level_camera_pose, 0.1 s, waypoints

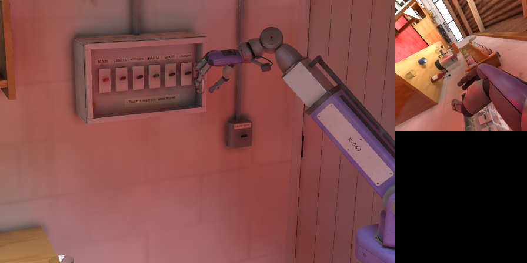R 27 419 1864, -48 86 16, -85 -42 -32, 33, tips 15 24 122, 21 72 123, 4 72 123, -12 72 120, -28 74 108. Camera 1864, 0 29 96, 100 -1 0
R507605716452586516415458468033t500500500i500500500m500500500r500500500l500500500

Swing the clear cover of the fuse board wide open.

R508603724453585526414463466034r500501500
